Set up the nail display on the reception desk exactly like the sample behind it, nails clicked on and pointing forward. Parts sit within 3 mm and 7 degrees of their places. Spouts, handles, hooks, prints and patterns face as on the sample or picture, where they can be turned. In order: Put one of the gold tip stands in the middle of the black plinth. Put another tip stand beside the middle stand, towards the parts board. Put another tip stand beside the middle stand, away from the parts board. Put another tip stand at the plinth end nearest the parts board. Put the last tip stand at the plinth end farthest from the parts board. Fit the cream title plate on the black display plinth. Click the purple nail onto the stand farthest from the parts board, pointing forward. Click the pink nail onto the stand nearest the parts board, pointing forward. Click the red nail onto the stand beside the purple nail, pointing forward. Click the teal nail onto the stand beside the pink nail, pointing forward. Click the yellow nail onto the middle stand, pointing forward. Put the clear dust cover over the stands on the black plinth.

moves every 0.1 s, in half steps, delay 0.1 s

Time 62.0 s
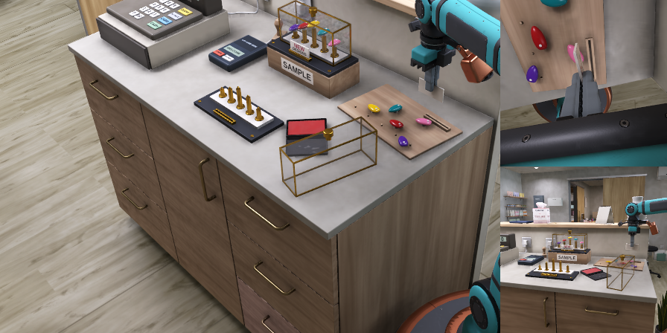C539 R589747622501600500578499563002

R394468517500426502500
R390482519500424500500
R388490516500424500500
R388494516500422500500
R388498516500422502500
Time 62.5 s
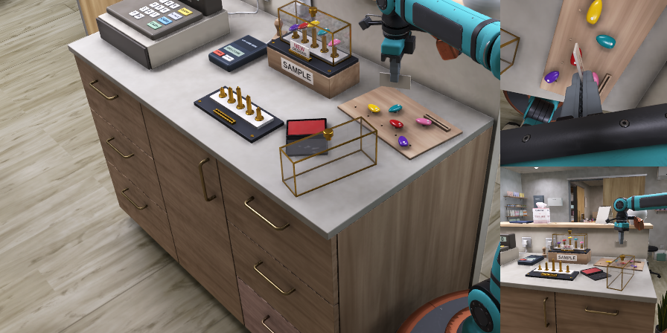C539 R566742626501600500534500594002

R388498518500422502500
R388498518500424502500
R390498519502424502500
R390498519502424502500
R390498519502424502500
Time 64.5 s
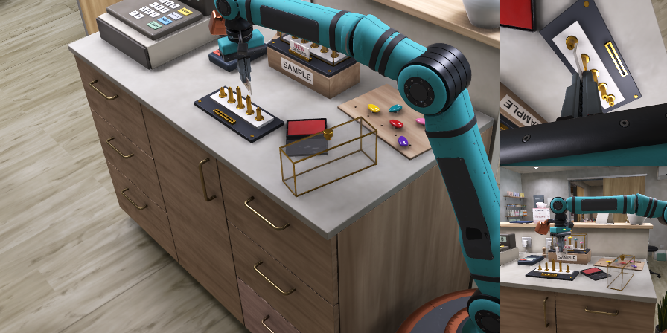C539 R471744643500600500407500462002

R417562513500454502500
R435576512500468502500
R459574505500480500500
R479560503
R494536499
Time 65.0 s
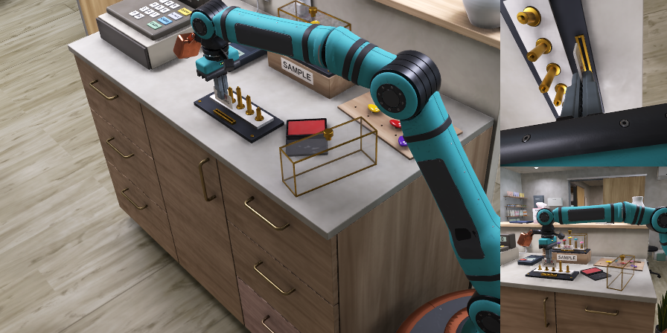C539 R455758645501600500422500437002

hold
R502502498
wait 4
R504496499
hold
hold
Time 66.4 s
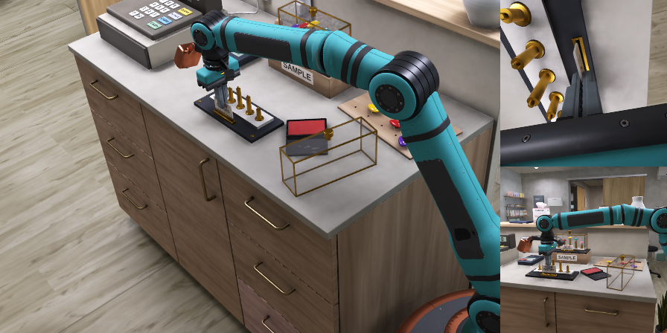C539 R455765645500600500422500437002

R502518498
R502516498
hold
hold
R500506500
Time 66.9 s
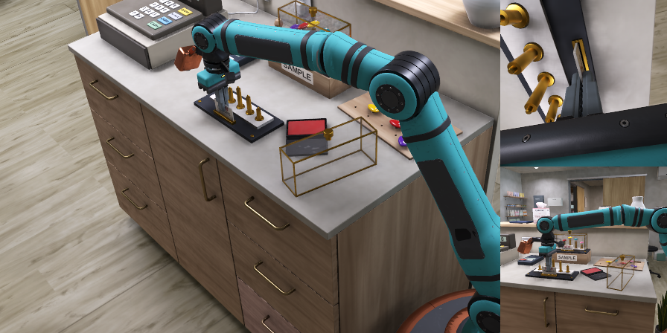C539 R455766645500600500422500437002

R500496500
R500486500
R502478498
hold
R505484497
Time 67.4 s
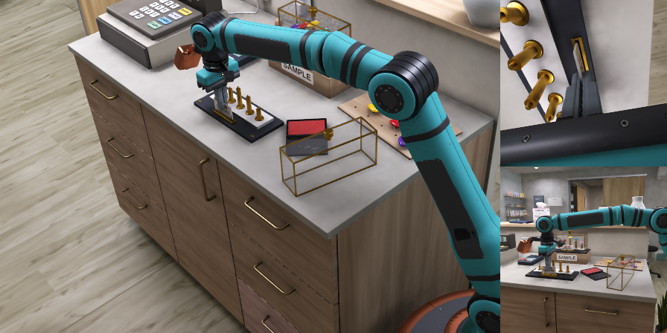C539 R455765646500600500422500437002

hold
hold
R502506498
R500516498
R500524498
R500522498
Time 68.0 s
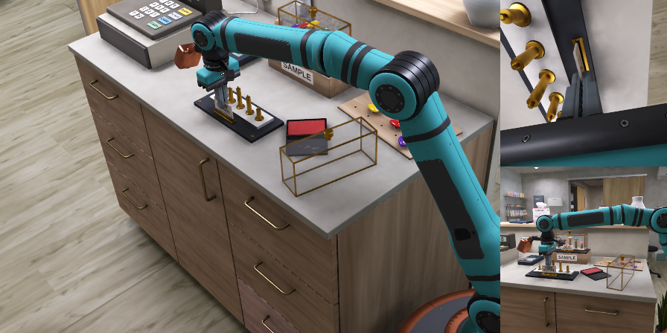C539 R455765645500600500422500437002

R502514498
hold
hold
hold
R502498498502500500513
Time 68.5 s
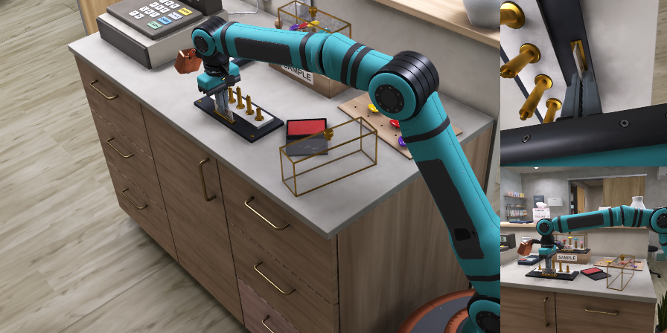C539 R455768645500600500422500437002

hold
hold
hold
R502486498
R504468499
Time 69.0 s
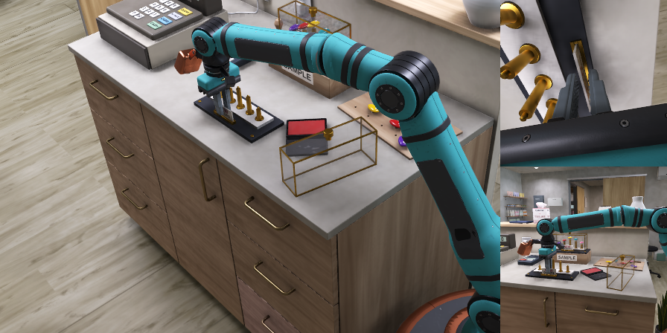C539 R455769645500600501422501437015

R519444493
R543422483500502500500
R574416469500506500500
R602426458500510500500
R619448452500516500514
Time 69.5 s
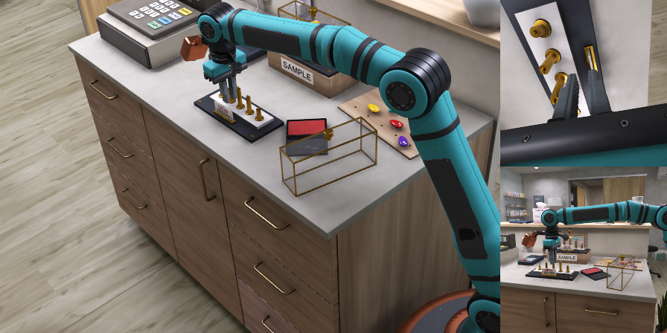C539 R462756642500600501421501439015

R628468450500520498500
R632484448503522496500
R634492447503522496500
R634494447503522496500
R634496447501522496500
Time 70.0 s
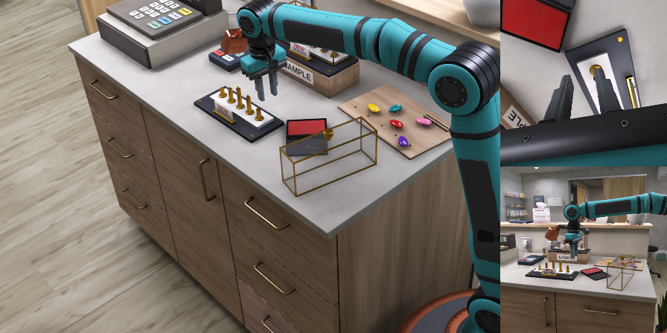C539 R489751632502600501413502451029

R634498449501524496500
R634498447501524496500
R634496447501524496500
R635496445501522496500
R632496446501522496500
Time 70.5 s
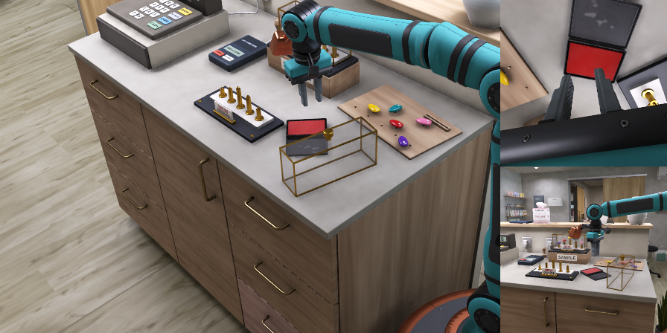C539 R518751621504600501406504467029

R634498447501522496500
R634498447501522496500
R634502447501522496500
R632508446503522496500
R630518448501522496500
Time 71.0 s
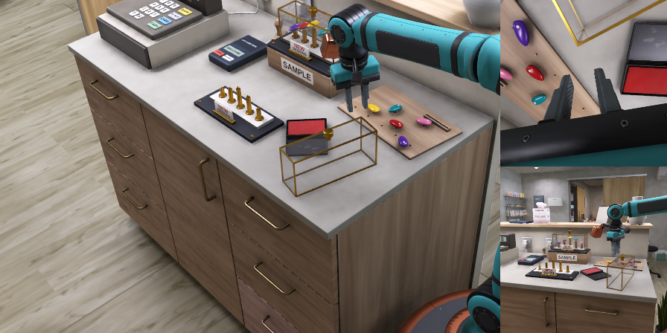C539 R546751610506600501402506483029

R621536451501520496500
R610558457501516496500
R584570467500512498500
R552568478
R524550488
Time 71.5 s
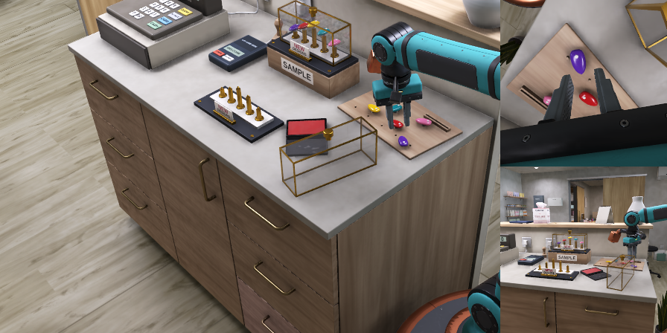C539 R569762601508600500400508496029

R509528495
hold
hold
R500498498
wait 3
R498498498
hold
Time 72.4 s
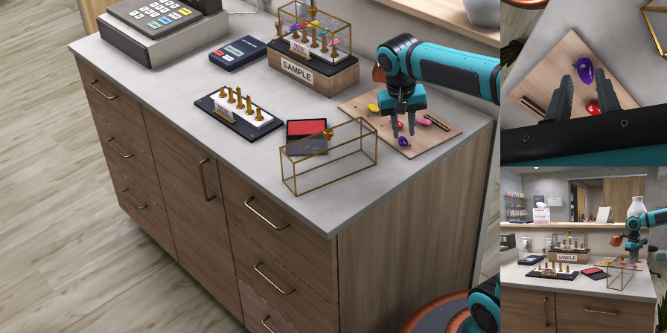C539 R571767600508600500400508496029

R498500498
hold
hold
hold
R500510498
R502524498
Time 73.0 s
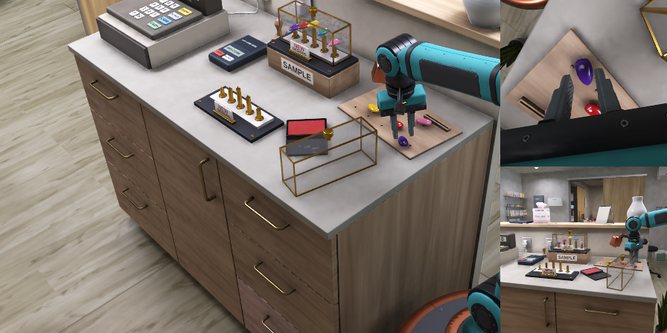C539 R571767600508600500400508496029

R502530498
R502528500
R500518498
hold
hold
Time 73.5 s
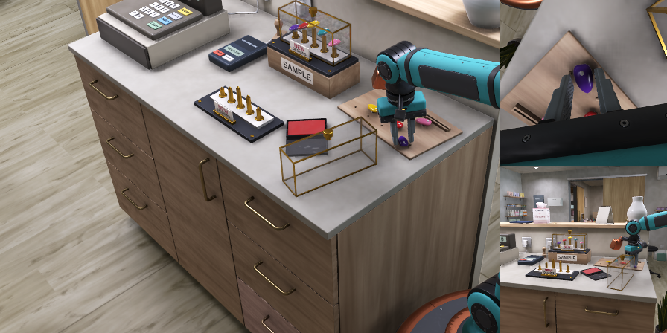C539 R571773600508600500400508496029

hold
R500498500500500500472
hold
hold
hold
hold
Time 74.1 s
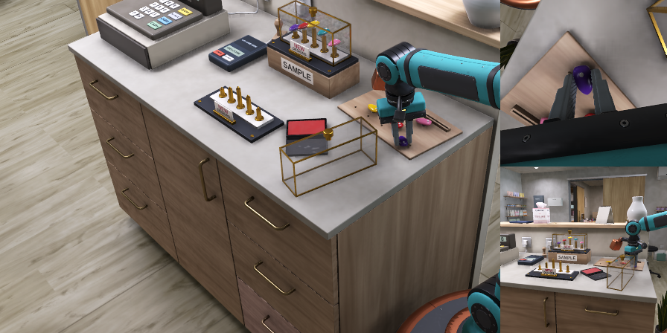C539 R571773600508600500400508496020

hold
R500480498
R498458500
R487422506502496500500
R473400514500492500500
R449392530500478500500
R426404545500462500500
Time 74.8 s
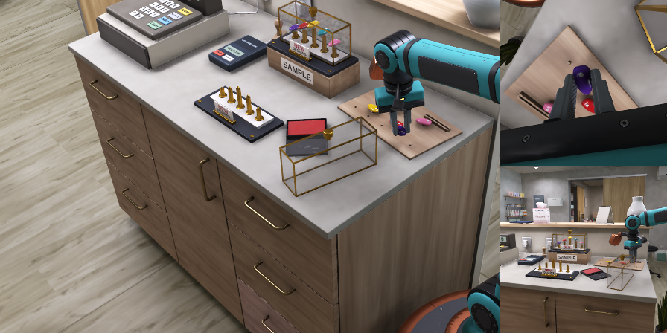C539 R569763601508600501401508494020

R404426557500446500500
R390448565500436500500
R384470568500430500500
R379484572500428500500
R379494572500426500500
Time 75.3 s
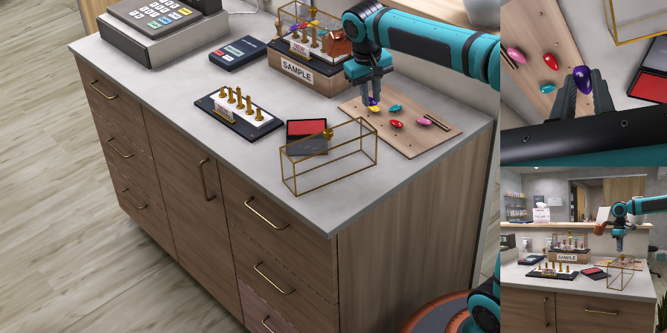C539 R549748613508600504410509458020

R379498572500426502500
R379500572500426502500
R379498572500426502500
R379498574500426502500
R379498572500428502500
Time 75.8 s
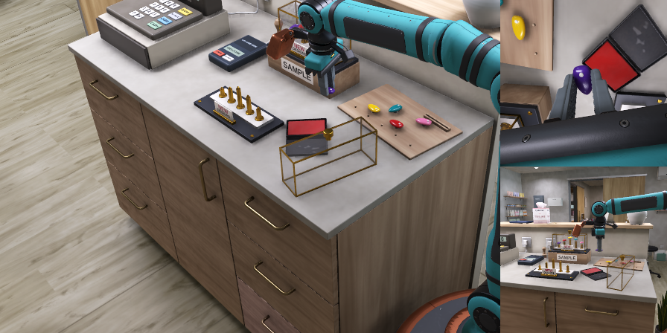C539 R523747629505600507445509417020

R379500572500428502500
R381498572500428500500
R381498572502426500500
R381498572502428500500
R381498570500428502500
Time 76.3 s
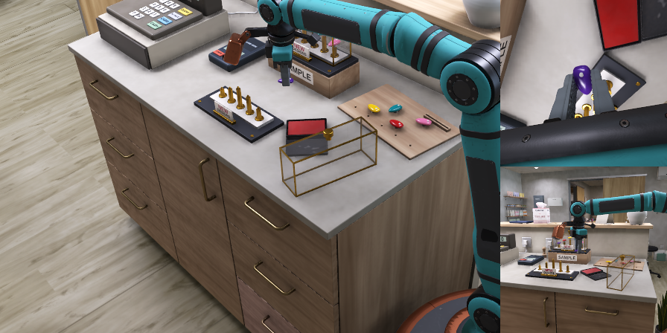C539 R497747644501600508496508400020

R381498570500428502500
R381500570500428502500
R381500570500432500500
R382502568500444500500
R388506567500458500500
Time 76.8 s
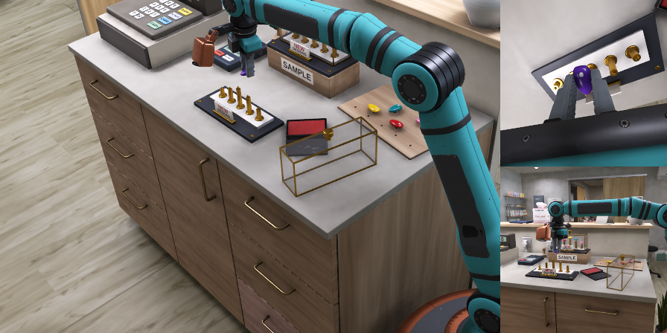C539 R471747660496600507547508412020

R410512554502474500500
R437514538
R469508519
R489502506
R500498500500500502500
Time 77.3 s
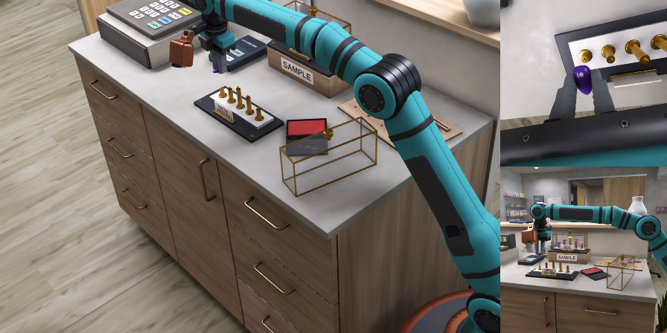C539 R453750671495600507563508423020

hold
hold
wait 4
R504494499
hold
hold
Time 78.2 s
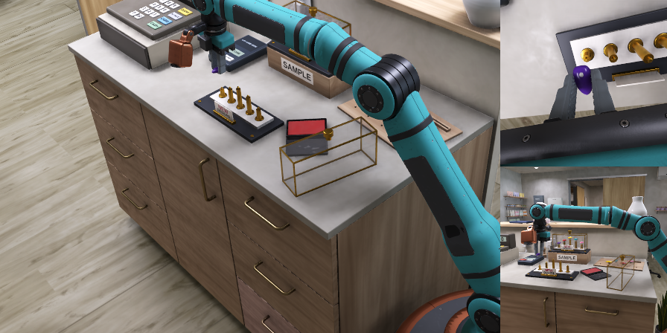C539 R453750671495600507563509423020

R502496498
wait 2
R502514498
R502532498
R502556500
R502568500
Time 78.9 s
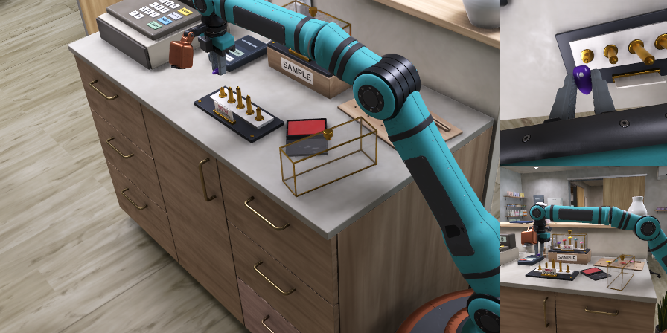C539 R453752671495600507563509423020

R504562501
R504548499
R505536497
R502534498
R502536498
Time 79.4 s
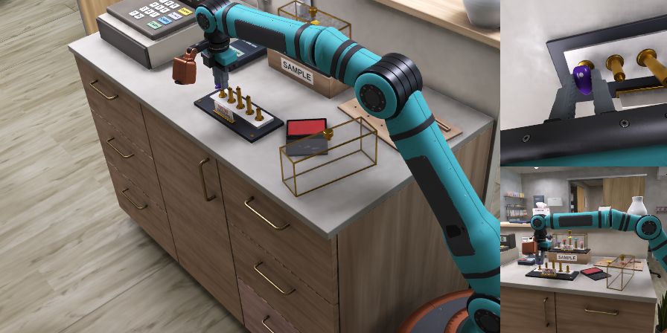C539 R453764671495600507563509423020

R502546500
hold
R502548500
hold
hold
R500532500
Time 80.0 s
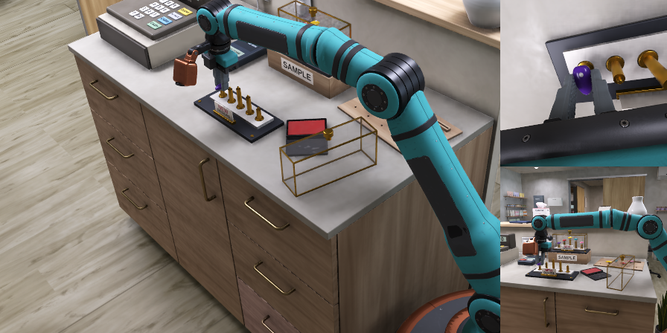C539 R453764671493599508563510423020

R500516500
R500502500
R502488500
R502484498
hold
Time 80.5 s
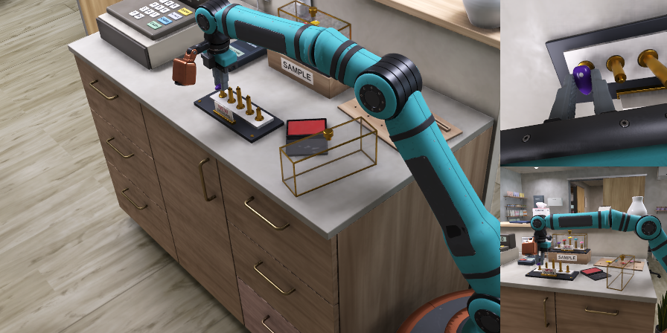C539 R453764671495600506563508423020

hold
hold
hold
hold
R502504498
R502510498
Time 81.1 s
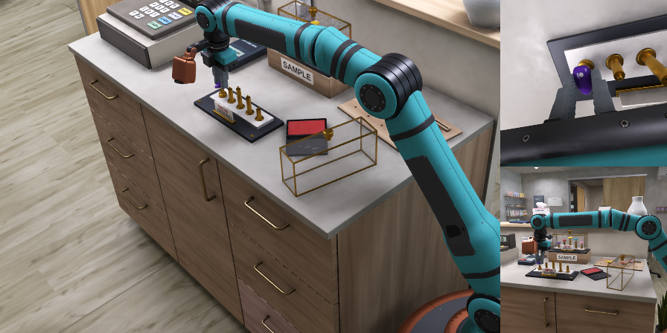C539 R453763671495600507563509423020

R502510498
R502504498500500500510
R502500498500500500509
hold
hold
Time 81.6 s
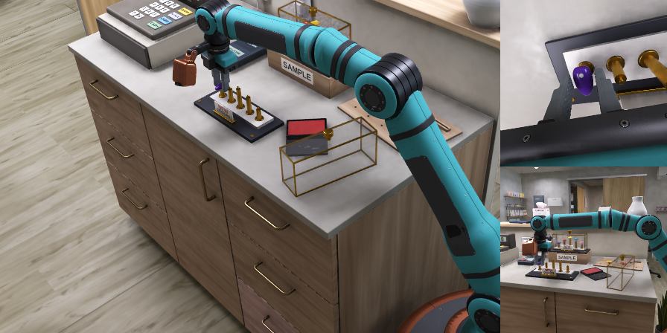C539 R453765671495600507563509423029

R502492498
R504478499
R509460495
R532442487
R561432475
R593444462500506500500
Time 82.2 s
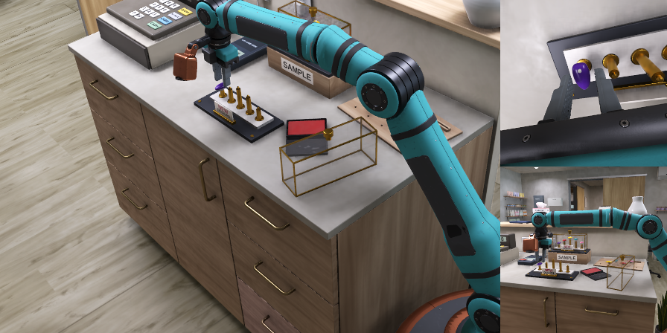C539 R455759670495600507563509423029

R613464453502512500500
R625484451502522500500
R628492450504530503500
R630496450504538503500
R630496450504540503500
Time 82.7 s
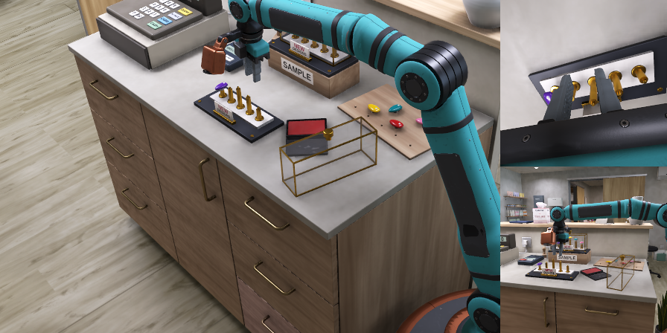C539 R479753661495599509552510416029

R632496448504542503500
R630496448504542501500
R632496448504542501500
R630496450504542501500
R632498450504542501500
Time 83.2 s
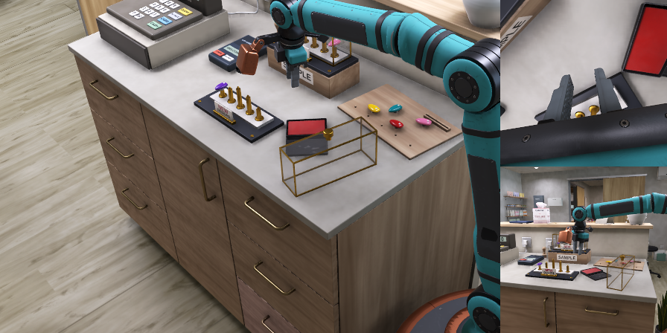C539 R507753650497599513524514404029

R632496450504542501500
R632496448506540499500
R632496448506542499500
R632496448504542499500
R632498450504542499500
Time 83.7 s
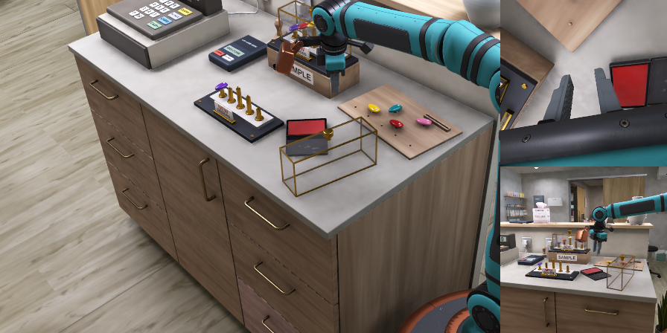C539 R534753640501598517493517402029

R632498450504542499500
R630496448504542499500
R632496448504542499500
R630496448505540497500
R630502448505536497500
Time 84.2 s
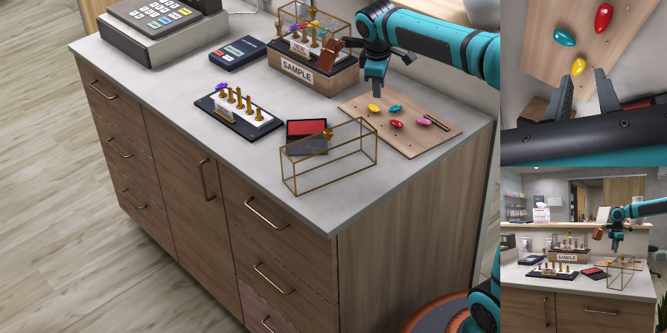C539 R562753630507598519464520409029

R626512449503532496500
R611538455502522498500
R589564464500514498500
R556572477
R530562489500502498500
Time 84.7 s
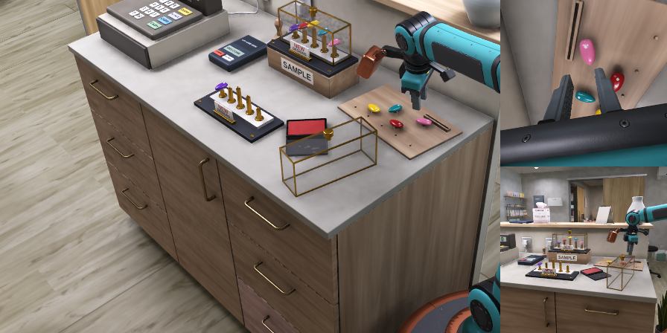C539 R586760620511598519448522418029

R511538496
hold
hold
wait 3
R498500498
hold
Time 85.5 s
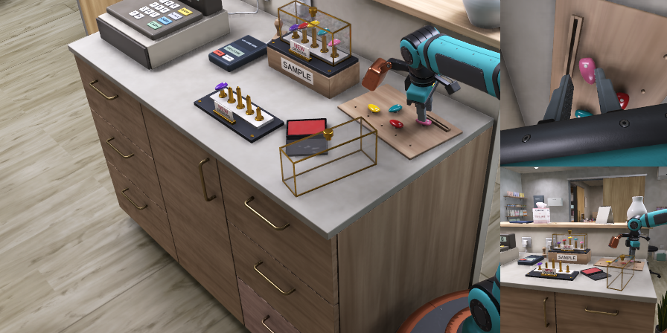C539 R588767620512597519447523418029

hold
hold
R500510498500498500500
R500524498500496500500
R500532498
R500530498
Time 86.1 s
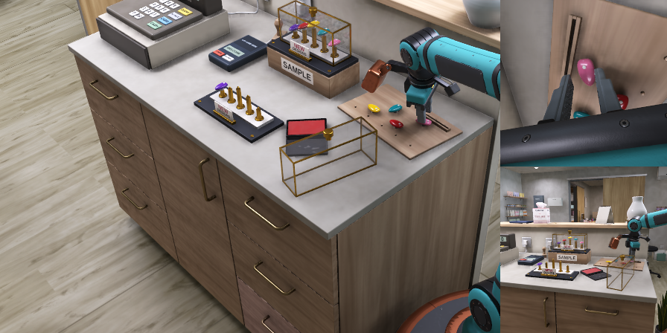C539 R588769620512597519448523417029

hold
hold
R500500498
R500498498500500500471
hold
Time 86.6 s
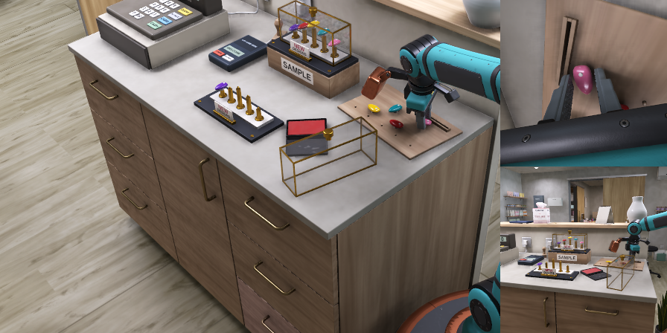C539 R588773620512597519449523417029

hold
hold
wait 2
R500480500
R498458500
R488424500500498500500
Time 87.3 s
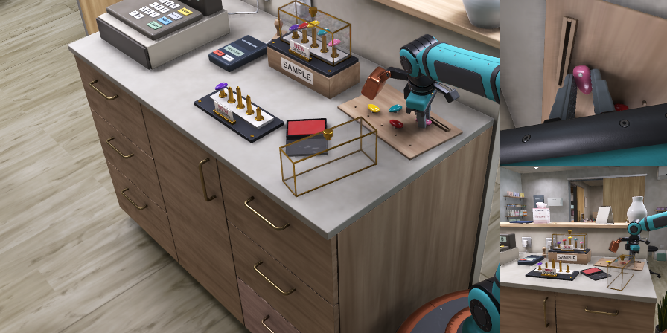C539 R588772620512597519449522417020

R473400502500492500500
R446392507500482500500
R421398514500472500500
R396420518500462500500
R379442521500456500500
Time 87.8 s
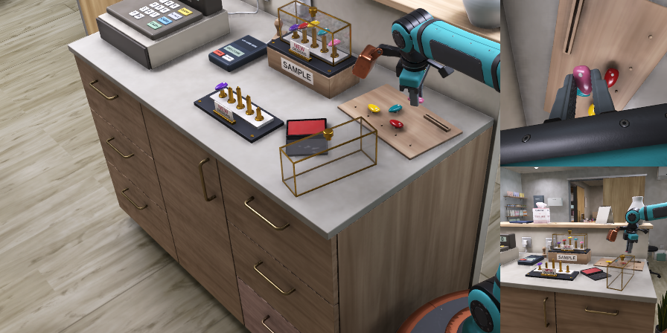C539 R580754621510597520456523413020

R369464521500452500500
R363480522500450502500
R361490522500450502500
R361496522500450502500
R361500522500450502500
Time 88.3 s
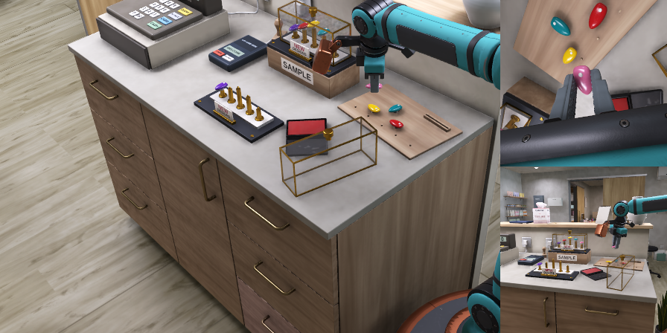C539 R553745626504597522488523403020

R361500522500450502500
R361500522500450502500
R361500522500450500500
R361500522500450500500
R361500522500450500500
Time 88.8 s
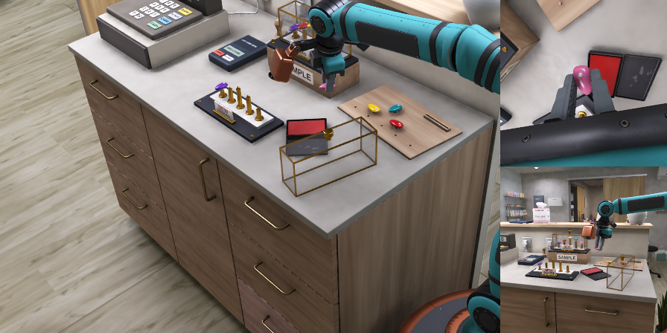C539 R523745631495597522524522405020

R363500522500452502500
R363502520500454502500
R367504521500460502500
R373508520500468502500
R398512516500480502500
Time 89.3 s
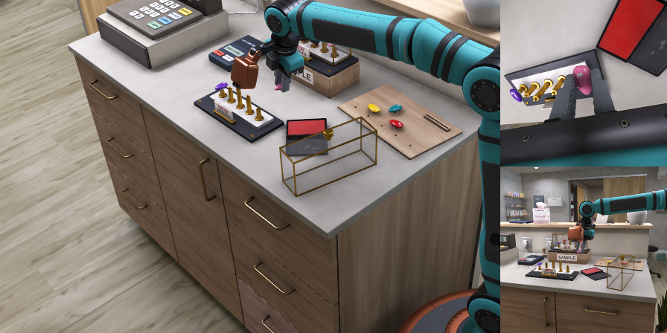C539 R494746635489598519555522419020

R427514511
R463510504502496500500
hold
hold
hold
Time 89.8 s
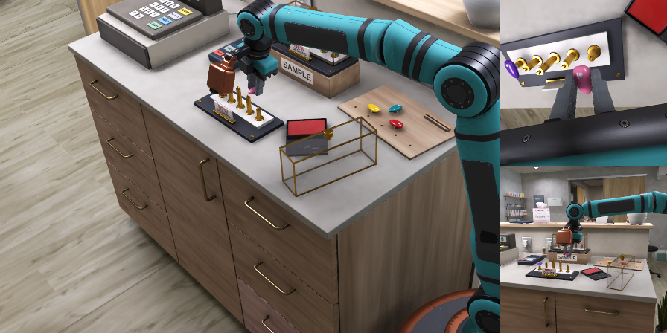C539 R478749638487598518562522425020

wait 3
R504496499
hold
hold
R504512501
R504530501
R504552503
R504562501
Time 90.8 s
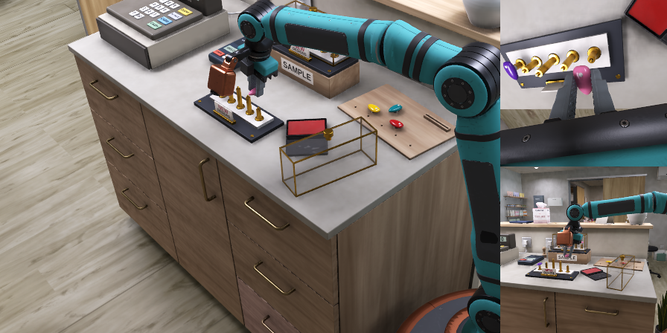C539 R479751638487597518562522425020

R504556501
R504544499
R504534499
R502536498
R502536498
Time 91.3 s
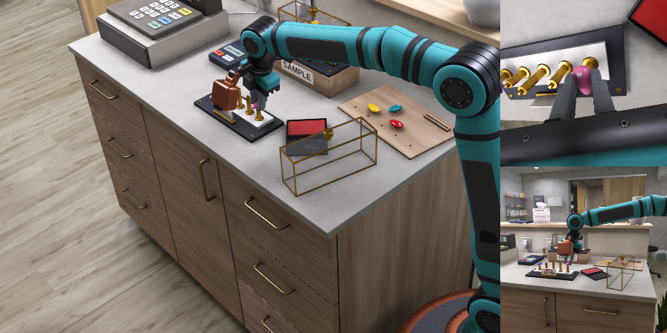C539 R479762638487597518562522425020

R502544500
R502546500
hold
hold
R500532500
R500518500
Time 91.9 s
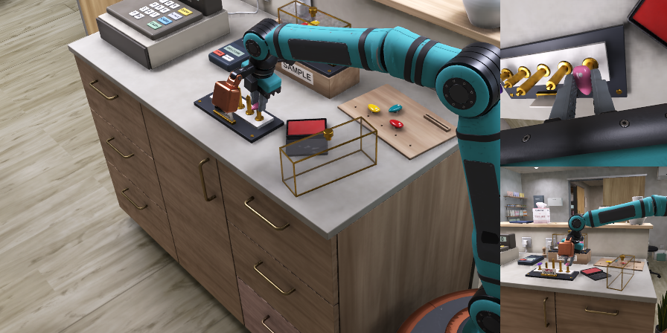C539 R479762638485597520561525425020

R500502500
R502488500496500497500
R502486498
hold
hold
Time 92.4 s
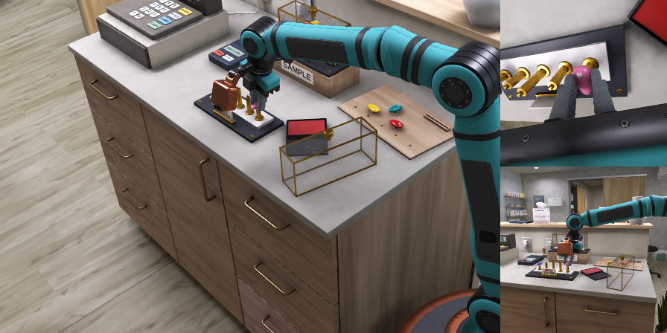C539 R479762639487598517562522424020

hold
hold
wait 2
R502494498
hold
hold
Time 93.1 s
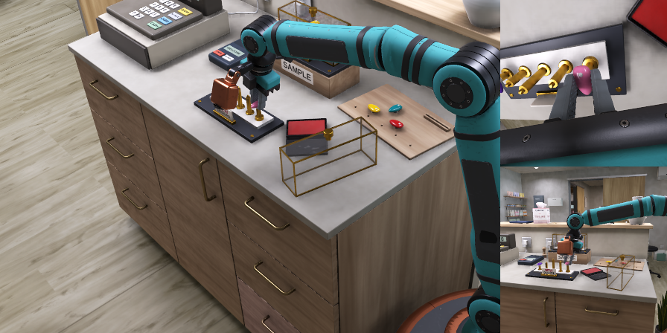C539 R479760638486598518562522425020

hold
R502504498
R502510498
R502510498
R502504498500500500510
hold
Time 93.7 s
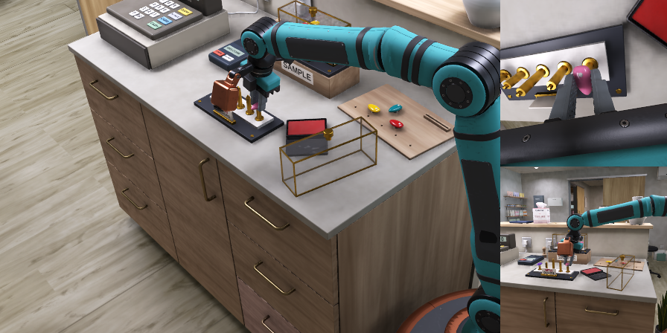C539 R479762638486598518562522425020

hold
hold
R502494498
R507480497
R519464495
R551452488500506500500
